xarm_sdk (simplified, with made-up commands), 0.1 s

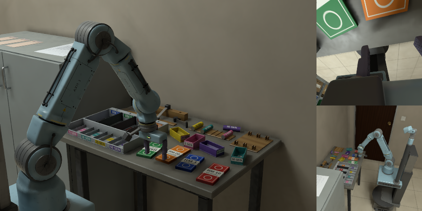R 481 -82 51, 3 0 -100, 0 -100 0, 72. Base. Camera -616 -1030 724, 73 60 -32, 63 -78 -1
arm.set_servo_cartesian([480.5, -81.9, 51.1, -179.9, -1.8, -0.2])
arm.set_gripper_position(846)
base.move(0.0, 0.0, 0.0)

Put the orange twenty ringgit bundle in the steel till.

arm.set_servo_cartesian([501.5, -81.6, 51.2, -180.0, -1.4, 0.3])
